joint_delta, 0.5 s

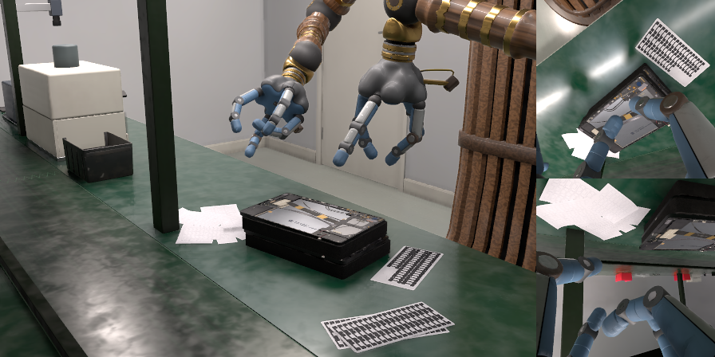R joints 99 63 -133 132 7 -32 1, 557 -245 179, 74 37 -56, 7 78 62, 89, tips 0 -55 179, -22 0 138, 0 54 179, -54 0 179. L joints 46 55 -101 128 55 -96 6, 468 39 191, 4 -13 -99, -24 96 -13, 19, tips 0 20 179, 146 0 158, 0 -19 179, -146 0 157. Torso joints 440. Camera 1280 827 478, -55 -79 -29, -82 57 -1

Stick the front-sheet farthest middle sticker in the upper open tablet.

R499500500500500500500501i501500500m500501500r499500500 L507506510522518482509501t500500500i500500500m500500500r500500500
